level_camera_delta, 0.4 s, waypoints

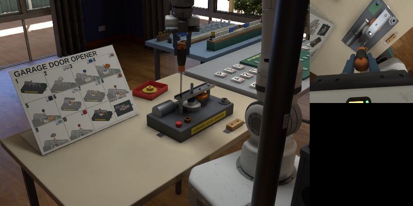R 83 351 1121, -1 100 1, 100 1 0, 31. Base. Camera 645, -1 44 90, 100 3 0

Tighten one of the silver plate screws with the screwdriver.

R500506500499560500491
